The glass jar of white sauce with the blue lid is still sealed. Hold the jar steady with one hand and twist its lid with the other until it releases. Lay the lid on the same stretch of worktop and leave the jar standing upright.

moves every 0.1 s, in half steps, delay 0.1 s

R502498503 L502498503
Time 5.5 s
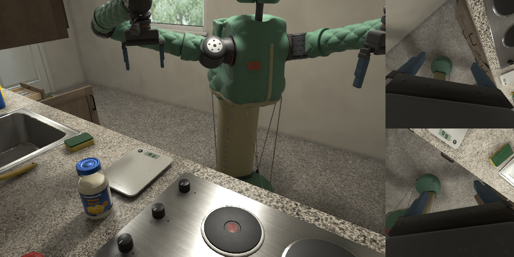C529 R455566482500600500402500480110e390541587 L617559414500600500402500480110e702534504

R498504491500522500500 L489502506496502501500
R494514472500558500500 L468508511492506503500
R491524454500588500500 L444514519488512504500
R489528446500602500500e508484454 L427520523482514506500
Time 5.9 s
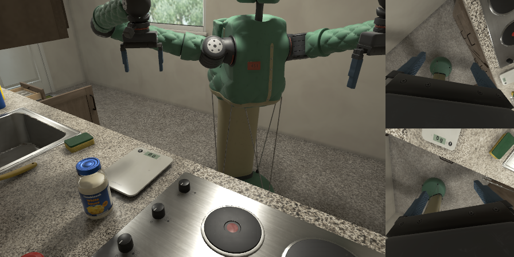C529 R454568478500600500400500507110e391540586 L612561415499600497402498483110e702534503

R489530443498608501500e511478452 L412524526479516508500
R489530443498610501500e513476450 L402526529479518508500
R489528443498610501500e514474449 L400526530476520508500
R488528441498610501500e517468447 L399528532476520508500
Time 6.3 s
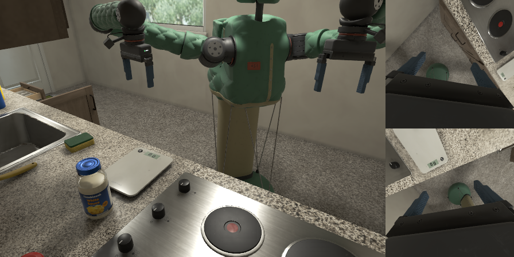C529 R451576464500600501441499581110e394532577 L590567420492598480400491498110e699538501

R488526441497610500500e522464446 L402528529476520508500
R488524441497608500500e526456448 L402528529477518510500
R488524441498610501500e532448443 L399526532477520510500
R488522441498610501500e537446439 L400524530476520508500
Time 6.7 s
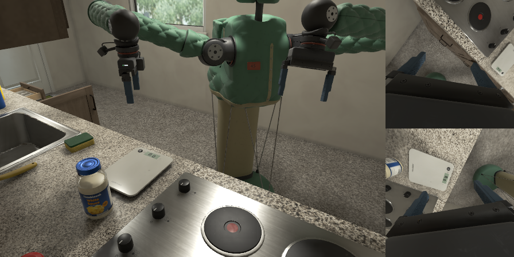C529 R448581453500600500506500600110e397526571 L572573425484593468402487511110e695540498

R490522440497610500500e540448437 L399526532476520508500
R489520438497610500500e546444432 L399528532476518508500
R486518438498610501500 L399526532477518510500
R486518438498610501500 L399524532477520510500
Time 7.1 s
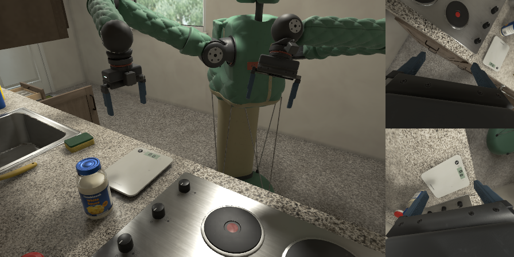C529 R445587438500600501581500558110e408510558 L548580432473585454405485529110e684544493

R487516437497610500500 L397524533476520508500
R487514437497610500500 L397524533476520508500
R486512438498610501500 L399526532476520508500
R487512437500610500500 L397526530476520508500
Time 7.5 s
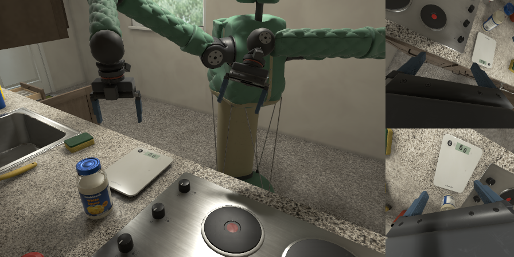C529 R441592424500600501598500483110e419500545 L526586438461574446412486545110e673548488

R486510435498610501500 L398526527476520511500
R485510436498610501500 L397526526476520511500
R486508435498612501500 L396530521476520508500
R485506436498610501500 L395528517476518508500
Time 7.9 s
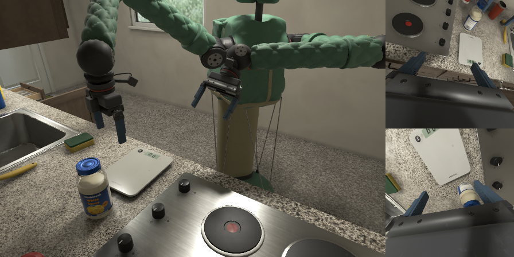C529 R438595410500600501556501417110e433494530 L504592442449562441420490559110e658554484

R483504438498608501500 L401528512476518508500
R486502438498606501500e561520409 L409528509479518508500
R486502438498606501500e521552422 L422526499480516507500
R487502440498602501500e482584433 L433522491484514505500
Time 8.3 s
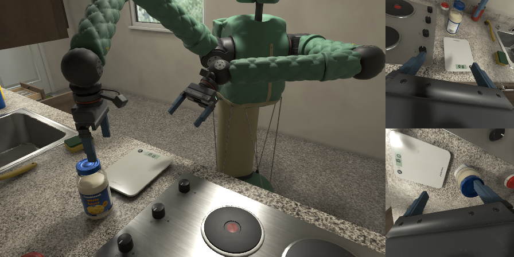C529 R435596397500600501491501400110e444493519 L486598443439551439427495569110e647561482

R483502448499594498500e483582440 L442520486486512505500
R486498455499582498500e512558436 L455518484488510504500
R494494469498556501500e529534443 L475510486491506504500
R503492488500526503500 L494500495
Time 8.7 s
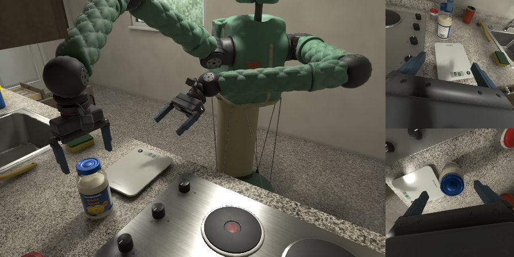C529 R431598386501600501434501425110e442503510 L474603440433544440433500574110e638568481

hold
R502494506
hold
hold
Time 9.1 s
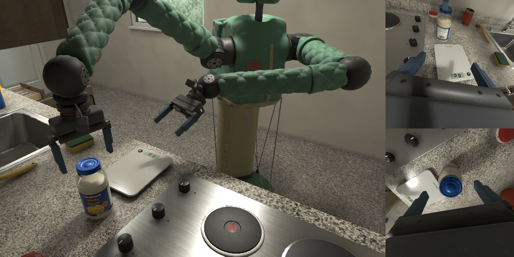C529 R432597385500600500429500429110e444503508 L474603439432542440433500575110e637570481

hold
R502494506 L501496504
hold
hold
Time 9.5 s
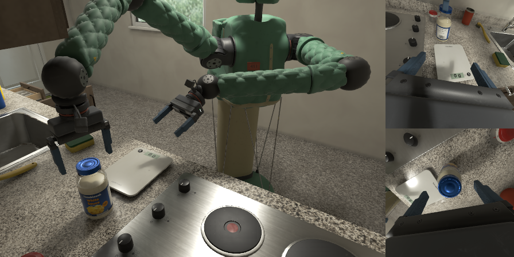C529 R431597385500600500429500429110e444503508 L474603439432542440433500575110e637570481

R501494504
hold
R502498503500500500460
R502506503
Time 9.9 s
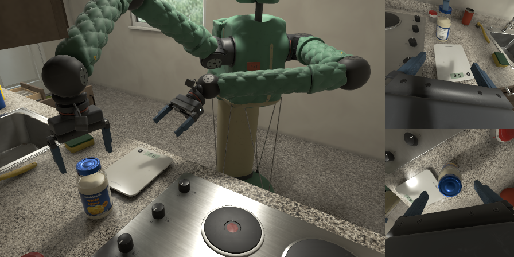C529 R431597385500600500429500429110e444503508 L474603439432542440433500575110e637570481

R501514504
R501518504
R501514504497500500500
R502506503
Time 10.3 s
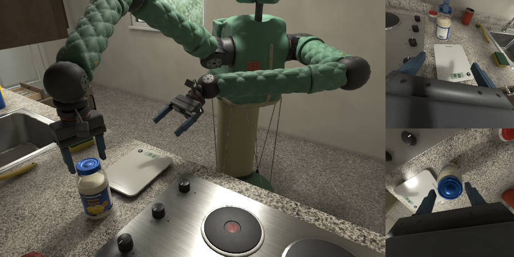C529 R431601385500600500429500429070e443504508 L474603439432542440433500575110e637570481

hold
hold
R502496503500500500460
R502496503500500500460
R502496503500500500460
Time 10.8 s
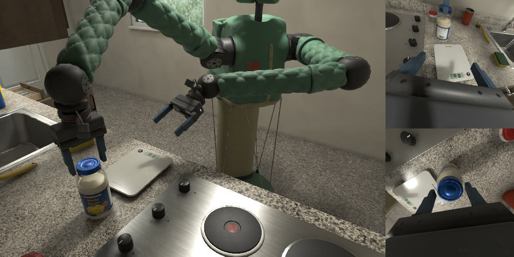C529 R431601386500600500429500429070e443504508 L474603439432542440433500575110e637570481

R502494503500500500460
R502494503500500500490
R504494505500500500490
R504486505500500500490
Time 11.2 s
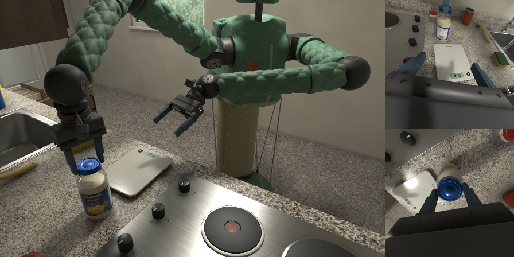C529 R431602385501600500429500429059e443505508 L474603439432542440433500575110e637570481

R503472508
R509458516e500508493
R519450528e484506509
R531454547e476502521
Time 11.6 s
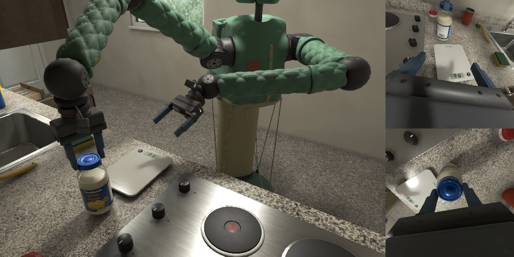C529 R433596388501600500429500429061e441502512 L474603439432542440433500575110e637570481

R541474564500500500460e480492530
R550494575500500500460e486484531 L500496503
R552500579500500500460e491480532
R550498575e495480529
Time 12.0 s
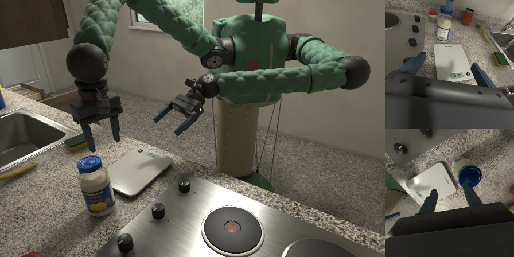C529 R442593402500600499429500429061e436495524 L474603439432542440433500575110e637570481

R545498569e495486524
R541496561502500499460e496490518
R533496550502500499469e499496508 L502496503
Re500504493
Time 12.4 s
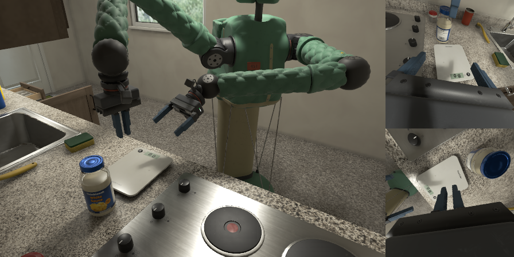C529 R450594414501600499429500429000e435489533 L474603439432542440433500575110e637570481

R504496509
hold
R501496502500500500540
R495496494500500500540 L502494503
